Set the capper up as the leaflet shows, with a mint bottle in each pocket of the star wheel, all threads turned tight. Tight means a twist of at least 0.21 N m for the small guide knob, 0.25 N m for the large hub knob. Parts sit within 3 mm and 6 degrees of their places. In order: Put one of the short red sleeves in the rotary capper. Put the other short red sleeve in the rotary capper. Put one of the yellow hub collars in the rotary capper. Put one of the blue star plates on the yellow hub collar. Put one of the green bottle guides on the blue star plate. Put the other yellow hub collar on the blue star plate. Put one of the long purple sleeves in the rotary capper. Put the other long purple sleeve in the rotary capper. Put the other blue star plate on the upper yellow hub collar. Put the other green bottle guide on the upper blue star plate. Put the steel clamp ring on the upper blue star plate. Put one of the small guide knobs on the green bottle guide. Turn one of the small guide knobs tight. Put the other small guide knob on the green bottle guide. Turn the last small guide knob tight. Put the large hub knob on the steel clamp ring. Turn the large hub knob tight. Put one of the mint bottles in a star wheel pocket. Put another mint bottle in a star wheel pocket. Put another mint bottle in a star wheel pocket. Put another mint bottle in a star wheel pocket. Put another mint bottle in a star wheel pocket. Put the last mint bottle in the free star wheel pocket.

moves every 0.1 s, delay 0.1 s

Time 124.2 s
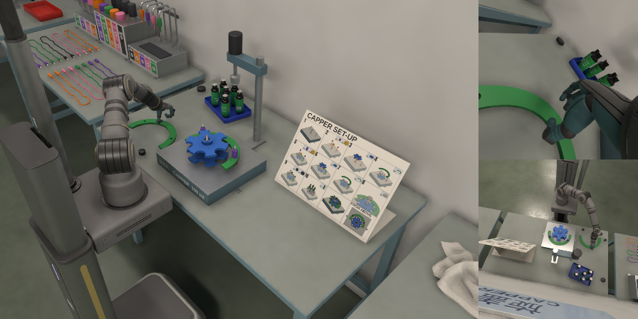C539 R422760640500600500568500574025t513513590i514566591m505536563e404671552

R503517500
R502518500
R501517500
R500513499
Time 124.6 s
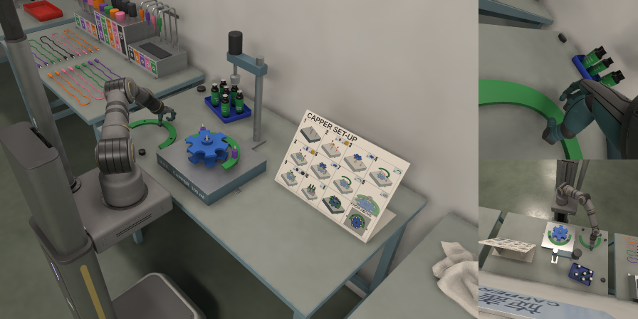C539 R422765640500600500568500574025t513513590i514566591m505536563e404675553

hold
hold
Rt500502500i500497500
R501499500t500505500i500495500
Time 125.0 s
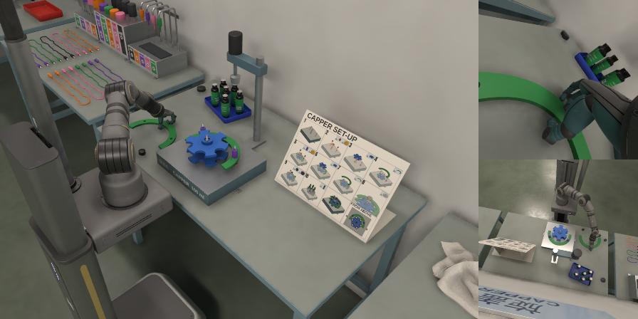C539 R422769640500600500568500574025t513513590i514566591m505536563e404677554

Ri500495500
Ri501495500
Ri501495500
Rt501501500i501495500
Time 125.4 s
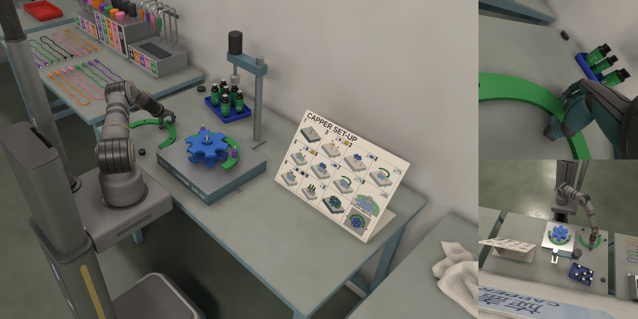C539 R422769640500600500568500574018t513518590i514560592m505536563e404677554

Ri500499500
Rt500501499i500498499m500500499
Rt500505499i500495498m500500497
Rt500507498i501493497
Rm500500497
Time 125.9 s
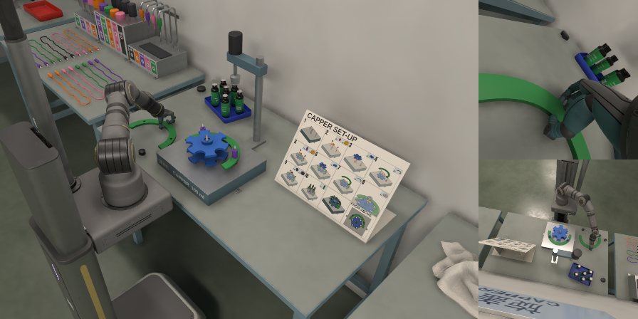C539 R422769640500600500568500574016t514519590i514557591m505537561e404677554

Rt501508498i502491497m500500497
hold
Ri501491497m500500497
hold
hold
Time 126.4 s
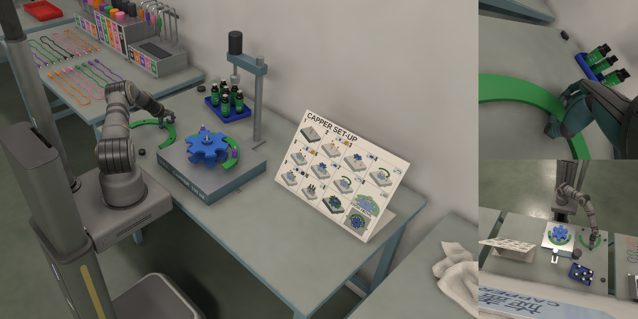C539 R422769640500600500568500574015t514519591i515557592m505537557e404677554

R501490499m500500498
R501480499
R501470500
R501464498m500501498
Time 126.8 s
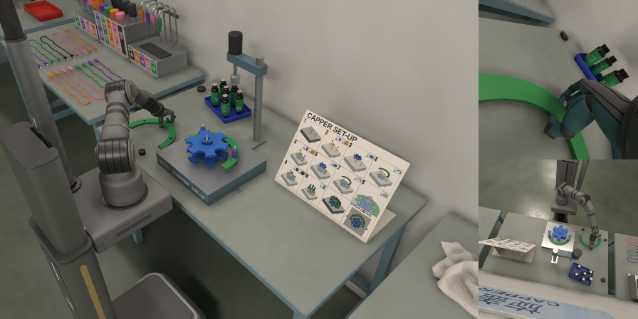C539 R422766640500600500568500574015t514519591i514557592m505537555e404675553

R503454496
R507444491e509459484
R513438483500499500500e512451478
R519437475
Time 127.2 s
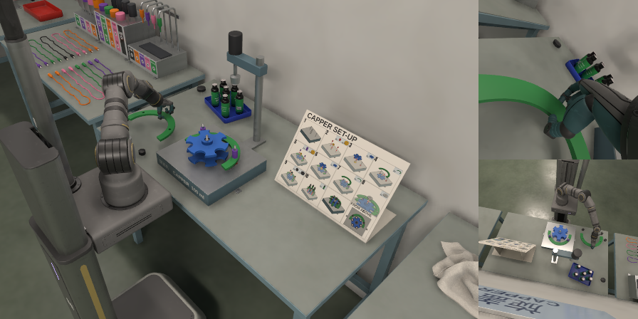C539 R423753639500600500568500574015t514519591i514557592m505538553e405666550

R526442466499499500500
R532449459
R538457453499501500500
R542464450499502501500
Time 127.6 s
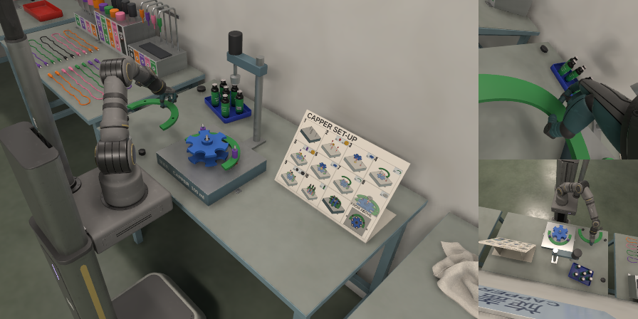C539 R430734630500600500567500574015t514519591i514557592m505538553e410648540

R545471448499503501500
R549476448499503501500t499508496
R553481450499503501500
R557484453498504501500
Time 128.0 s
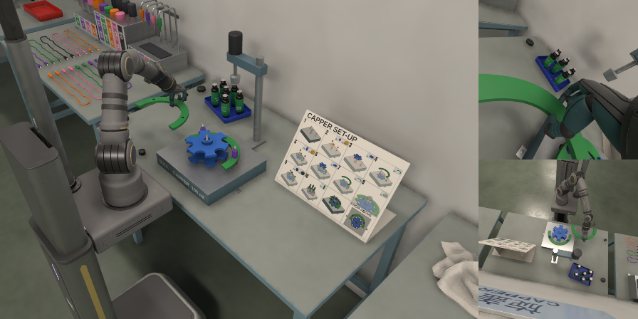C539 R445723614499600500569500573015t514519591i514557592m505538553e415636526

R560489458
R563494462498503500500
R566500466499503500500
R568503469
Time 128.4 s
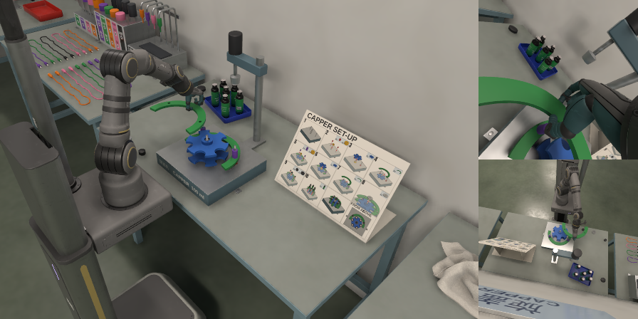C539 R464719599499600499571502570015t513520591i514557592m505538553e421632517

R568508472499502501500
R565512474
R553518479
R539521485
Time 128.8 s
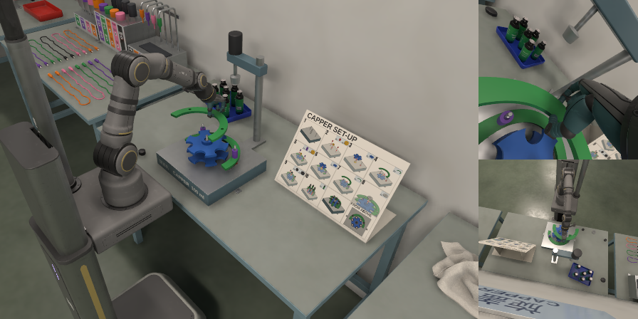C539 R486721590498600498573503569015t513520591i514557592m505538553e430633516

R522516491500499500500
hold
R503503498
hold
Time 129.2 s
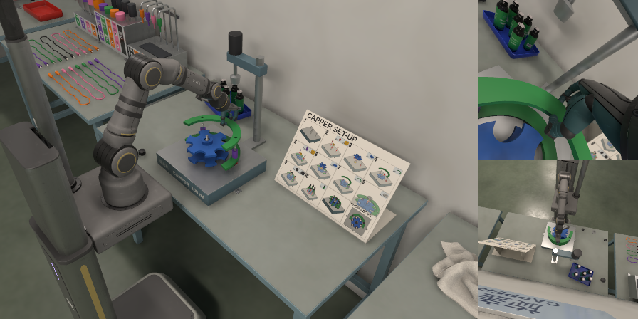C539 R496727586498600497572504569015t513520591i514557592m505538553e437636517

hold
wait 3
R499499500
hold
hold
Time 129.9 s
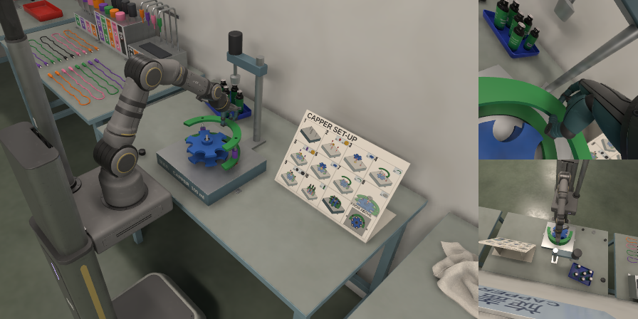C539 R496727586498600497572503569015t513520591i514557592m505538553e437636517

hold
hold
R500506499501501502500
R500512498502502502500
R500516498502502502500
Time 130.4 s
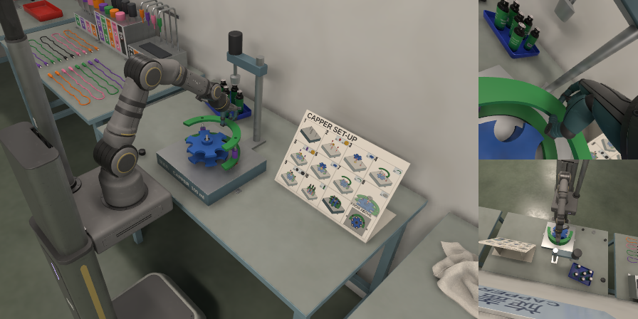C539 R495727586498600498572503569015t513520591i514557592m505538553e437636517

R501514498
R501512499
R501509499
hold
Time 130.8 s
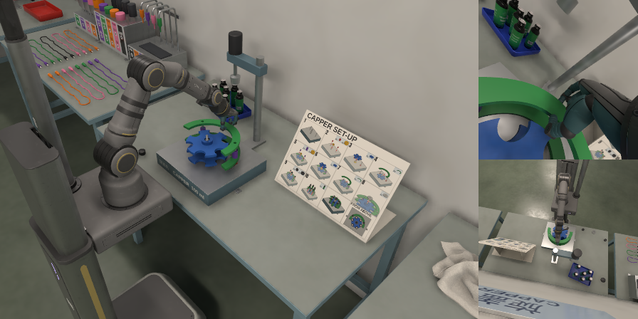C539 R495732586496600499573503568015t513520591i514557592m505538553e439638519

R500503500
hold
hold
hold
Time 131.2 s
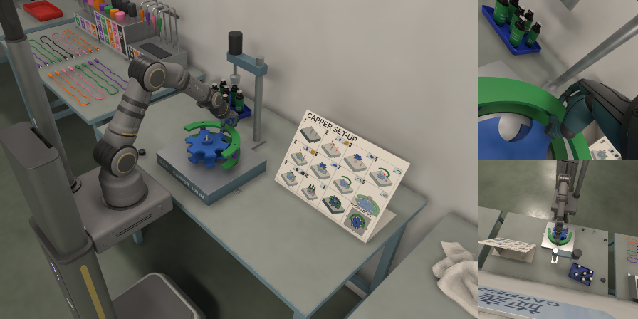C539 R495734586496600499573503568015t513520591i514557592m505538553e439638519

R501500499500501501500
R501501499
R501502499
R501503500
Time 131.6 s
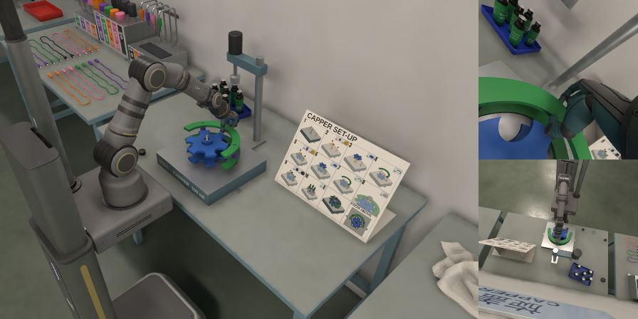C539 R495734586495600500574504567015t513520591i514557592m505538553e439638520

R501504500
R500505500
R500506500
R500506499
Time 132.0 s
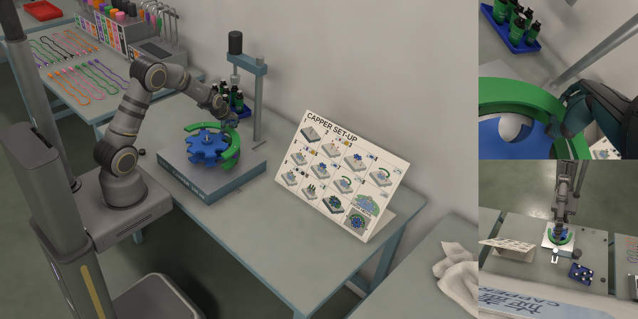C539 R495736586495600500574504567015t513520591i514557592m505538553e440639520

hold
hold
R500501500
R500500500
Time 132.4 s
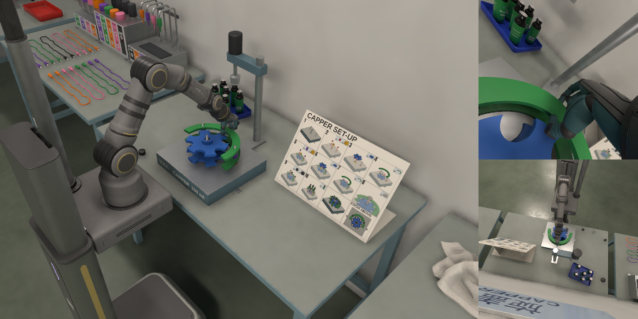C539 R495737586495600500574504567015t513520591i514557592m505538553e440640521

hold
hold
R500498500500500499500
R500497500501499499500t500506498i501494498
R500498500t500502499i500498499
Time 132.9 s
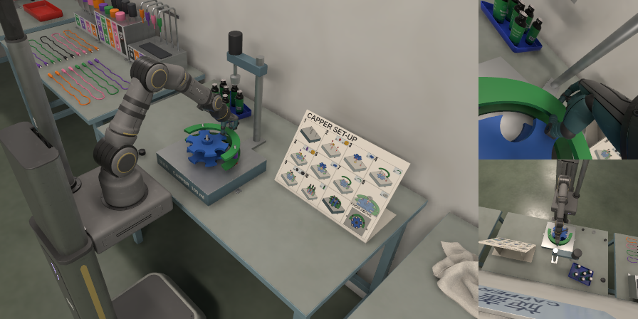C539 R495737586495600500574504567015t513520591i514557592m505538553e440640521

Rt500499500i500501500
R501501499500500500500t500498500i500501500
Rt500497500i500502500
Rt500497500i500502500
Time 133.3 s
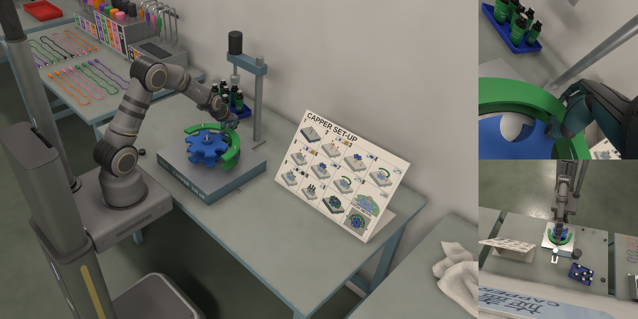C539 R495737586496600500573503568017t513518591i514559592m505538553e440639521

Rt499496500i499504500
Rt499496500
hold
R500500500t500497500
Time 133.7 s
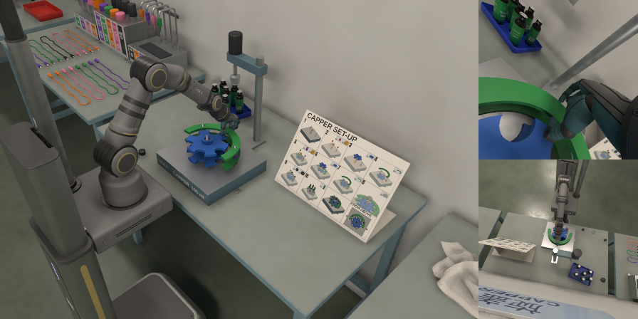C539 R495737586496600500574503568022t512515591i514562592m505538553e440639521

hold
hold
R495491501500501500500
R487483502500502500500i500502500m500499502
R471478507500503499500t501499500m500499506
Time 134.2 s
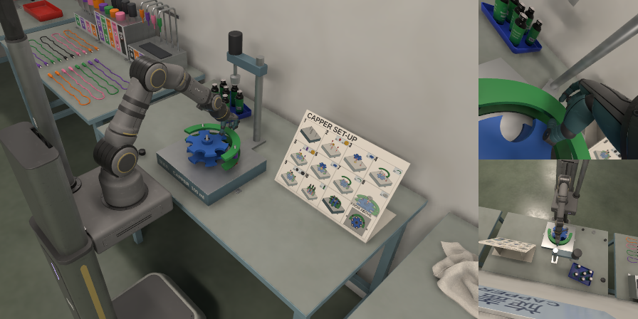C539 R495736586496600500574503567025t512513591i513563592m505538553e440639521

R456480510500504499500i500502499m500499507
R444485515500504499500t501501499m500500506
R438489516500504500500t500501500i500501500m500500504
R435492518500504500500i500501500
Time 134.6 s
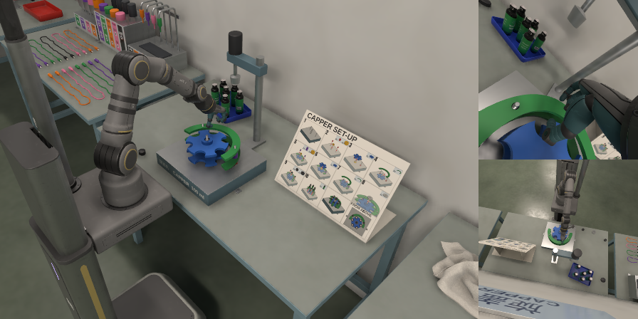C539 R480730590497600500577502564026t513512591i513565591m505536560e428635521

R434495518500503500500t500499500i500502500
R433497520500503499500t500499500m500500501
R434500521500503499500t500498500i500502500
R434503522500504499500
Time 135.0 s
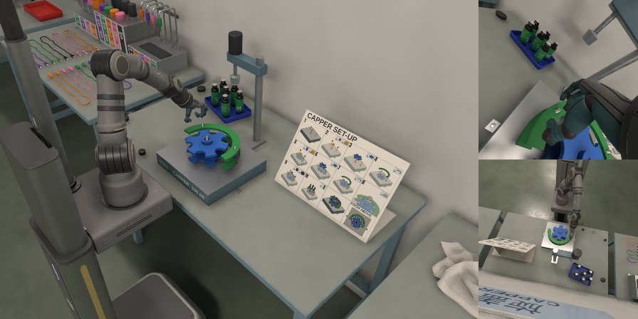C539 R459728595497600500579502561027t513512591i513567591m505536562e413634522

R434506522t500498500e468508507
R434509520500503500500
R435511518500503500500t499498500i499502500
R435513516
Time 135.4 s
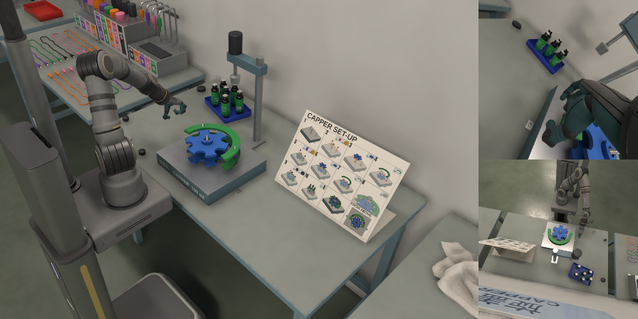C539 R437730602498600501581501558029t513510591i513568591m505536562e401636524

R435514515t500498501i500502501
R435515514500500499500i500501501
R435516512i500501501
R435519510t500499501
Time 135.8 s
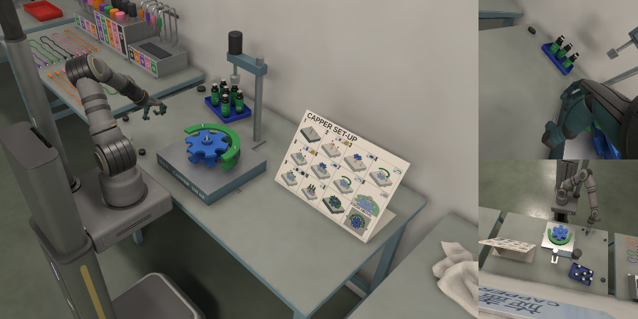C539 R418734607499600500582501557032t513508592i513570592m505536562e391641526

R437521509t500499501i500501501
R439527508
R442532508500500500500t500499501i500501501
R450539506
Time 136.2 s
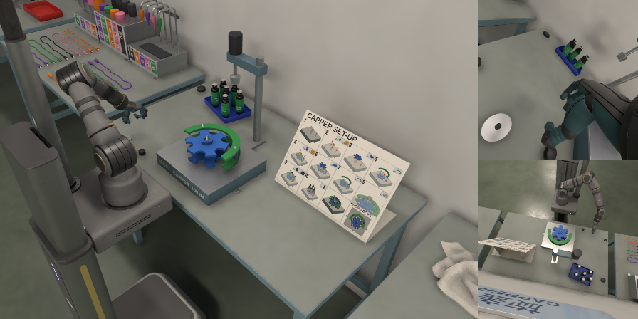C539 R394743610500600500582500557034t513508593i513571593m505536562e382649528

R460543505500501500500
R474541503
R486534502500501500500
R495521501
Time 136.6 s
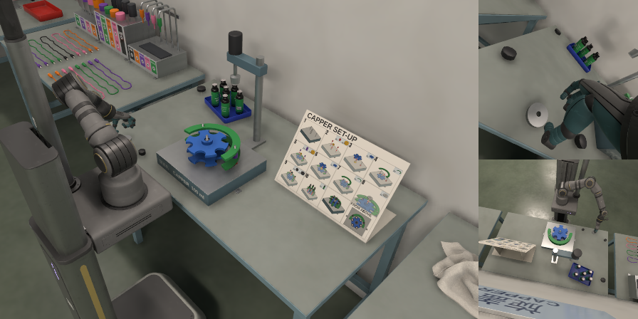C539 R381756612501600500583500556035t513507593i513572594m505536562e374661532

R500510500
R501503499500500501500
hold
R501499500
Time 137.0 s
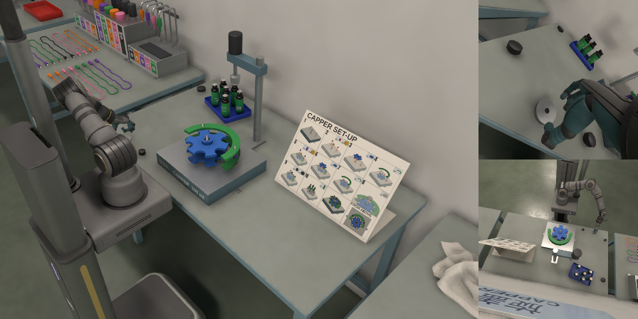C539 R380760612500600500583500556035t513507593i513572594m505536562e372665534

hold
R502501501
R502506503
R503511503
R502515503
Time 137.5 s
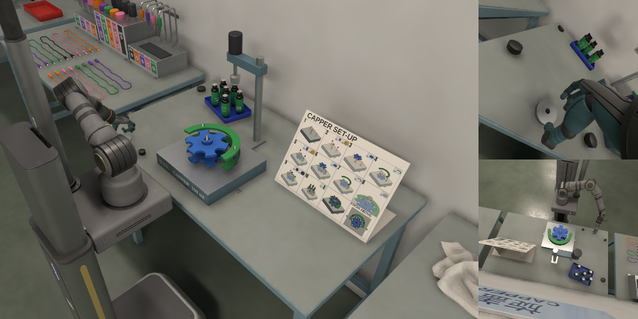C539 R381761612500600500583500556035t513507593i513572594m505536562e373665534

R502517501
R502518500
R501515499
R501509500
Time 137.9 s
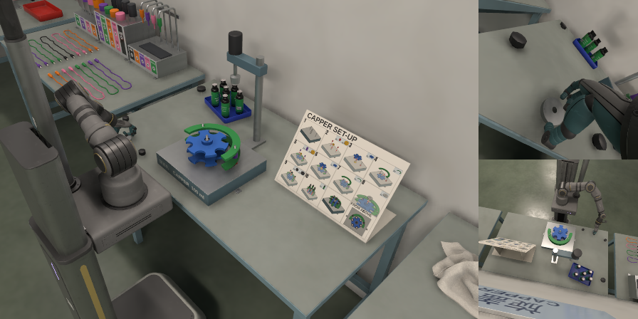C539 R381767613500600500583500556035t513507593i513572594m505536562e372669536

hold
hold
Rt501506498i501495498
hold
Ri500495498
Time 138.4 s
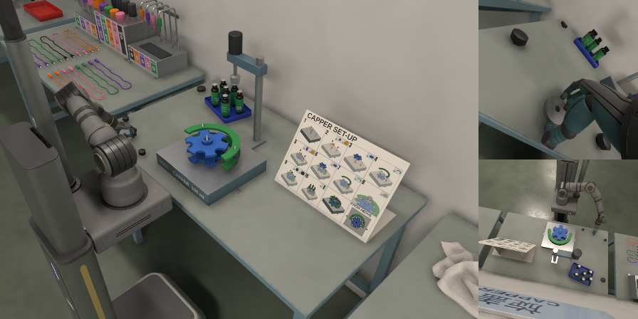C539 R381768613500600500583500556033t513508593i513571593m505536562e372671537

Rt500498500i500500499
Rt499501499i500498499
Rt500505499i501495499m500500498
Rt500508498i501492498m500500497
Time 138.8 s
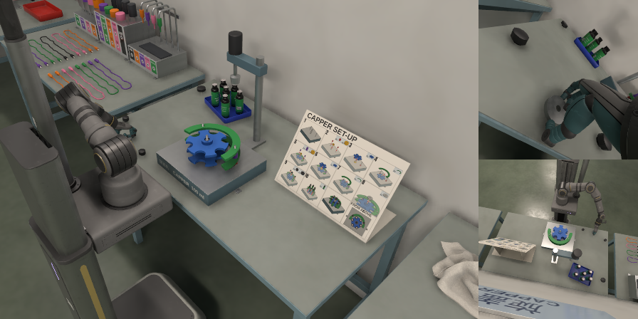C539 R381769613500600500583500556029t513510591i513568591m505536562e372671537

hold
Rt500509498i501491498m500500497
hold
Rm500500497
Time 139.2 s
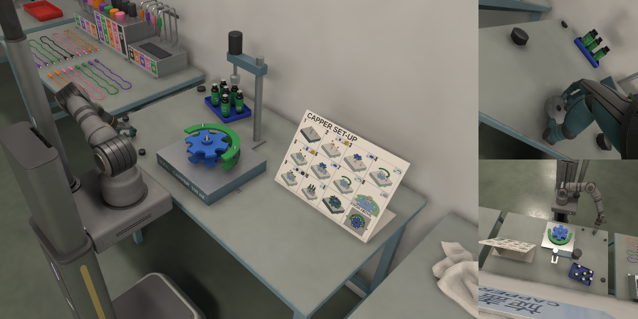C539 R381769613500600500583500556026t513513591i513567591m505536559e372671537

Rt501507499
hold
Rm500500498
hold
hold
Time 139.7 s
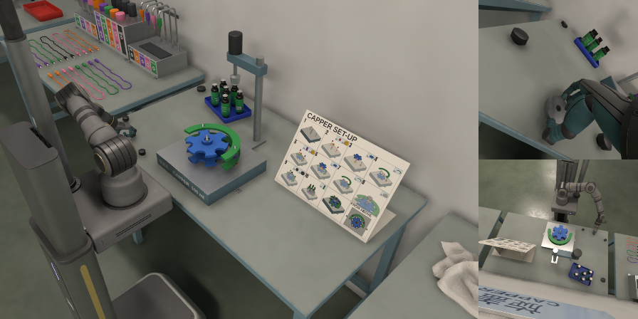C539 R381769613500600500583500556026t514513591i513566591m505536555e372671537

Rm500501498
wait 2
R507489498500501500500
R514478496500503500500
R529467491500506500500
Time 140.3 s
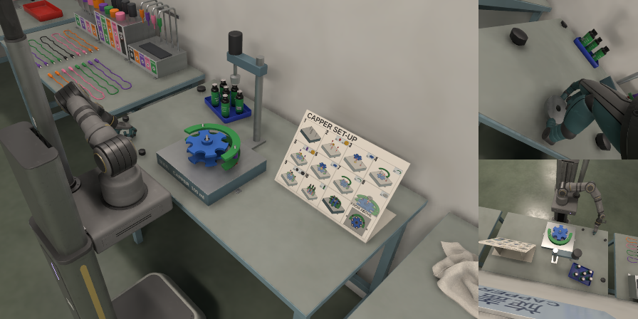C539 R382767612500600500583500555027t514513591i513566591m505537553e372671536

R542461487500509500500
R553459484500511500500
R557459482500512500500
R559460481500513500500
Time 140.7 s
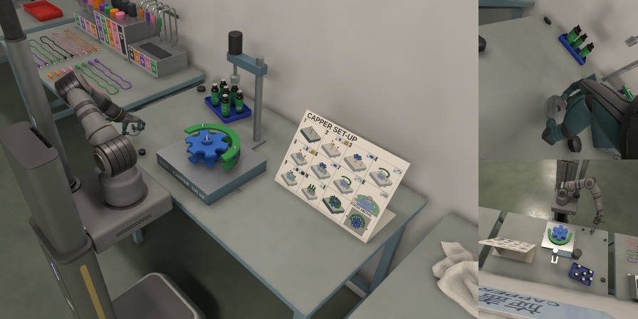C539 R395755609500600500588500547027t514513591i513566591m505537553e376660534

R559461480499513500500
R559461478499512500500
R560462477499511500500
R559463475500510499500
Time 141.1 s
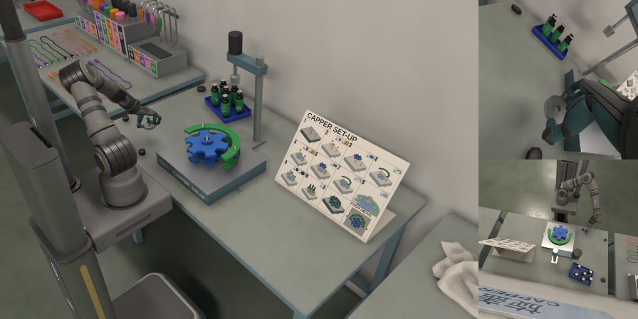C539 R414742602500600500594500534027t514513591i513566591m505537553e383648530

R560465474500508499500
R559468471500507500500
R560470468500505500500
R559474465500505500500
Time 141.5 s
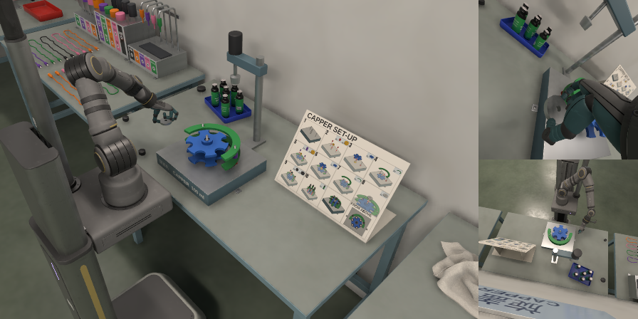C539 R433731594500600500597500525027t514513591i513566591m505537553e392639524

R560478463500505500500
R560482461499507500500
R560485460499508500500
R559489460500509499500
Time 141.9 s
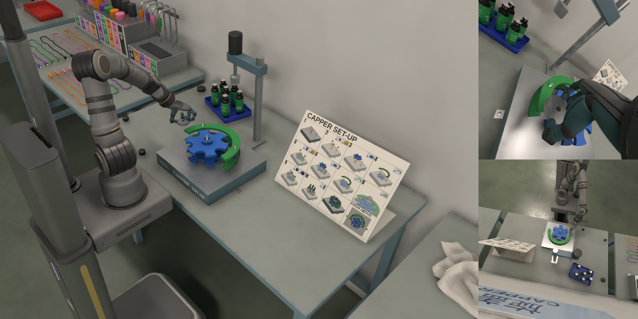C539 R453724582499600500598500519027t514513591i513566591m505537553e401632516

R557494461500510499500
R549501466500509499500
R538507474500507500500
R523508484
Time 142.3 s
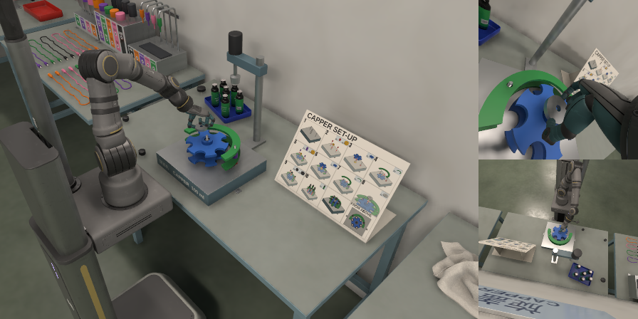C539 R471722570500600500600500509027t514513591i513566591m505537553e408630513

hold
hold
hold
hold
hold
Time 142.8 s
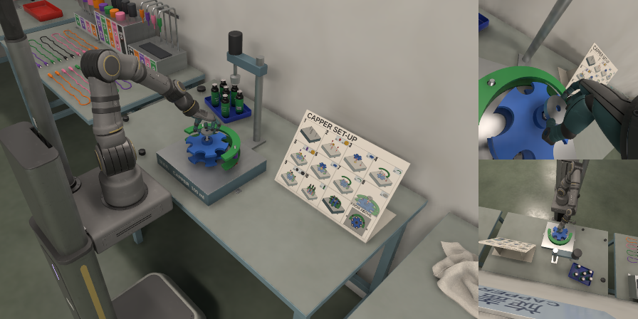C539 R475724567500600500600500507027t514513591i513566591m505537553e409630514

R500503499499500500500
R500506497
R500510497
R500512498
R500514499
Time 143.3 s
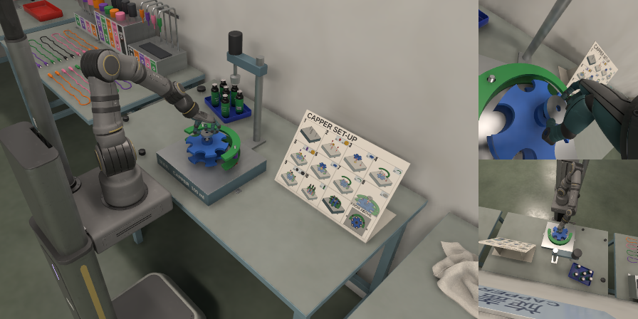C539 R475726567500600499600500507027t514513591i513566591m505537553e408631516

R500515500t499506499i501493499
R501512500t500502500i501498500
R501507500t500499500i500501500
Rt499499500
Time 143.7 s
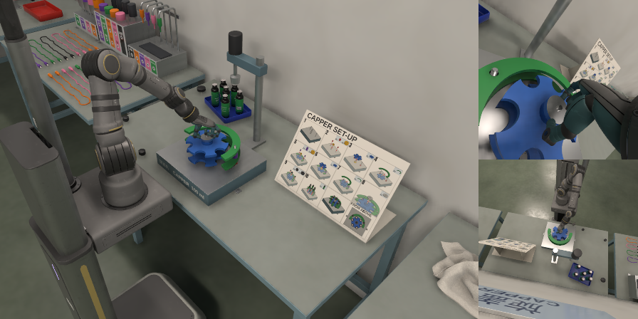C539 R475731567500600499600500507028t513512591i513567592m505537553e407633520

Rt498498500i499502499
Rt500497500i500502500
Rt501496502i500503502
Rm500500502
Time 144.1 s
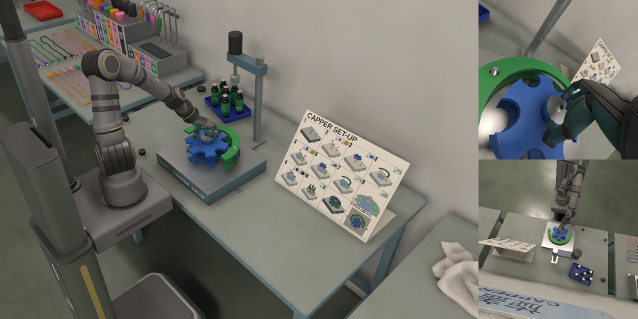C539 R475731567500600499600500507032t513509591i513569591m505537553e407633520

Rm500500505
R501496500
R501490500m500500505
R501483500t499500500m500500504
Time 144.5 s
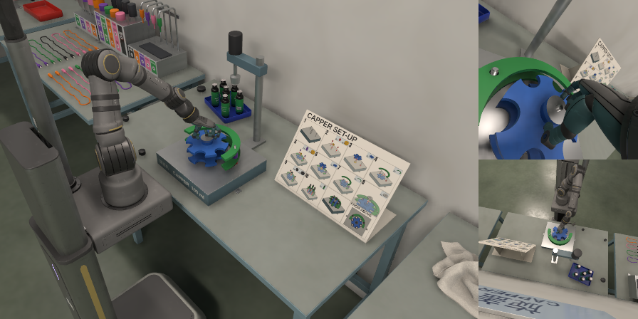C539 R475731567500600499600500507035t514507593i513571593m505537558e407633520

R501480499m500499504
R501482499
hold
hold
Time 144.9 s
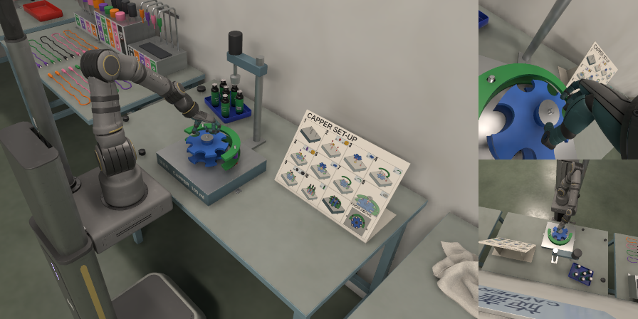C539 R475725567500600500600500507034t513507593i513571593m505536562e408631515

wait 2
Ri500501502m500500501
Rt501497505i501505507m500501510
Rt501492509i503511510m499508527
Rt501486509i504516508m499532539
